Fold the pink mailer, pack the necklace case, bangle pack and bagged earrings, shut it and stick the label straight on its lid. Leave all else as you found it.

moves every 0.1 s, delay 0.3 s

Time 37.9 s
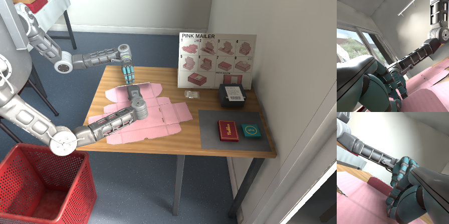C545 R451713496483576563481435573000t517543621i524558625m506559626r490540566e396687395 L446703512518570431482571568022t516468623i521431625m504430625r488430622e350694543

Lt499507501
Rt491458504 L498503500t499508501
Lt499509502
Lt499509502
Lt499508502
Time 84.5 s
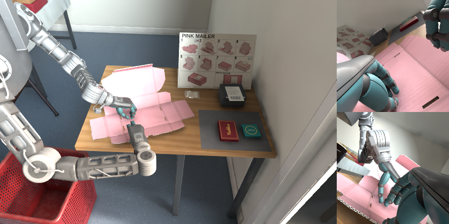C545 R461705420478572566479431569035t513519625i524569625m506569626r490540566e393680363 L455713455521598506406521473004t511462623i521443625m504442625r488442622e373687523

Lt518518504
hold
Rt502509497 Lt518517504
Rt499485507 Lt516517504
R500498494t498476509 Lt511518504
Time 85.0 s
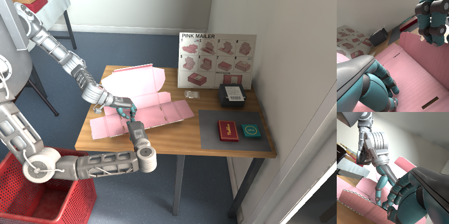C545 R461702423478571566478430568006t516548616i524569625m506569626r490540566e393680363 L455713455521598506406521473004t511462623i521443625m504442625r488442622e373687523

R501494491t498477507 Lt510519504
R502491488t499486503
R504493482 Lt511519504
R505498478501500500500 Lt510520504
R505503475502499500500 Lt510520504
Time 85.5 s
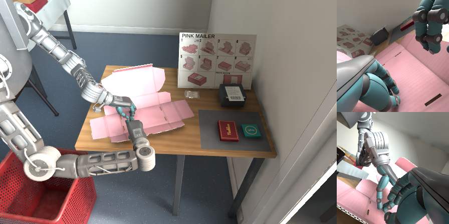C545 R459702424477569568478428566027t515527624i524569625m506569626r490540566e392681364 L454713456521598505406521473003t516460623i521443625m504442625r488442622e373687523

R505505475t500499500 Lt510520504
R503504483501500501500 Lt509521504
hold
R498501498 Lt509521504
Lt509522504
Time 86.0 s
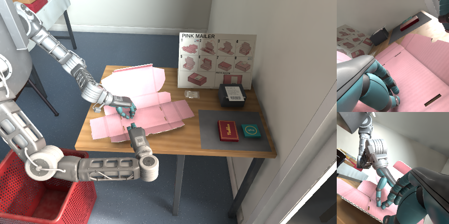C545 R463702414476568570478426564029t515525624i524569625m506569626r490540566e396678363 L454713456521598505406521473003t515461624i521443625m504442625r488442622e373687523

hold
Lt508523504
R499501498
hold
Lt508523504
hold
Lt508524504
Lt507524504
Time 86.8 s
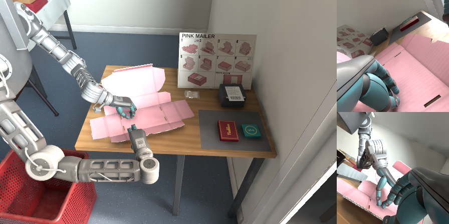C545 R463702414476567570479426564030t515525624i524569625m506569626r490540566e396678363 L454713455521598505406521473004t514461624i521443625m504442625r488442622e373687523

R499499501499499499500t500504500i500495500m500495500
R500497506498499499500
R500500507497499499500t500502500i500498500m500499500 Lt507525504
R499509504t501506499i500497499m500497499
R498517500t500501500i500499500m500499500
R498520498t501504499i500497499m500496499
R497517500t501508498i499495499m500495498r500500497
R496512504t500499500i500501500m500501500r500501500
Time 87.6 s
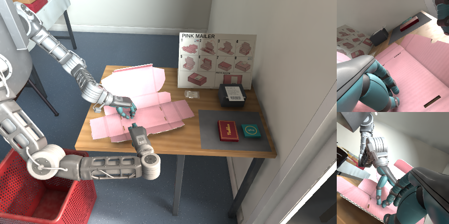C545 R463704416476570567477428566020t515530624i524564625m506565625r490540566e397678365 L454713455521598505406522473004t513462624i521443625m504442625r488442622e373687523

R495508509t499497501i500502501r500500501 Lt507525503
R494504511
R494497511 Lt507525504
R494487508e495501495
R495481507e496499494
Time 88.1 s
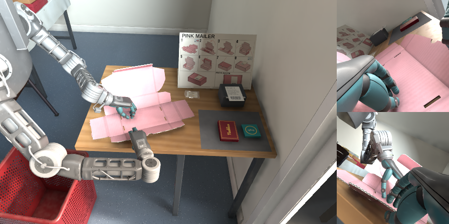C545 R463711419476570568477428566018t515531624i524564625m506564625r490540566e396679367 L454713455521598505406522473005t513462623i521443625m504442625r488442622e373687523

R495481508e496501495 Lt507523504
R494483512
R493485515
R492488517t501506499 Lt508523504
R492492519t501509499 Lt508522505
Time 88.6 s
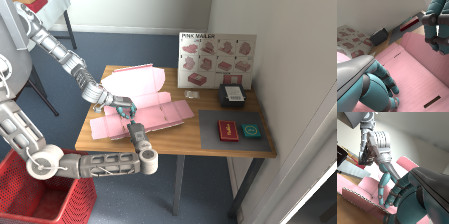C545 R460703424476570567477429566024t515525625i524564625m506565625r490540566e394680365 L454713455521598505406522473005t513462623i521443625m504442625r488442622e373687523

R491496521t501510499
R491500522t501511498 Lt509521505
R491504521t501511498
R491508520
R491511519t501509498
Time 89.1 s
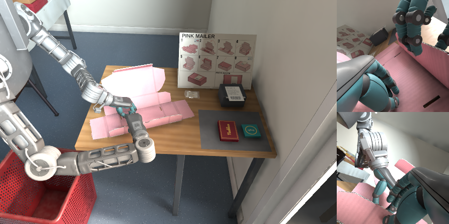C545 R457698433476570567476429566024t515526625i524564625m506565625r490540566e392683367 L454713455521598505406521473004t513461623i521443625m504442625r488442622e373687523

R492514517t501509498
R493513512t501507498
R495508506
Rt501502499 Lt510522504
Rt500501500
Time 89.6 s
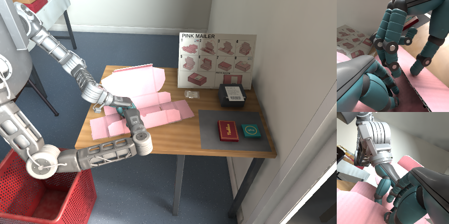C545 R454702441476570567476429566017t515532624i524564625m506565625r490540566e390685369 L454713455521598505406521473004t513461624i521443625m504442625r488442622e373687523

Rt500500501
Rt500499501
R496505503t500498501 Lt511523503
hold
Rt500497501 Lt511523504
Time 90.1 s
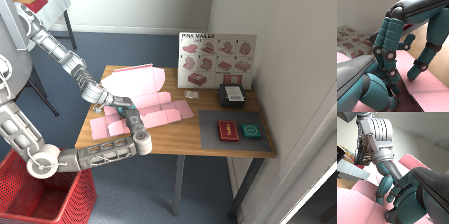C545 R454703442476570567476429566015t516534623i524564625m506565625r490540566e390685370 L454713455521598505406521473004t512462624i521443625m504442625r488442622e373687523

Rt499496501
Rt499495501
Rt499494501
hold
R499503501499500500500t498487501i500505500m500505500
R506498497495500499500t498486501 Lt511522504
R512494492492500498500t497485501
R516491489491500497500t498490501
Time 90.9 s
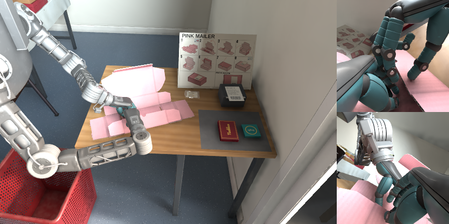C545 R454702443476570567476429566017t516532624i524564625m506565625r490540566e390685370 L454713455521598505406521473005t513462623i521443625m504442625r488442622e373687523

R518494488489500496500
R523500487485500495500t499499500
R527506488483500495500t500502500
R529508491482500494500t501506500
R528507496483500494500t501507500
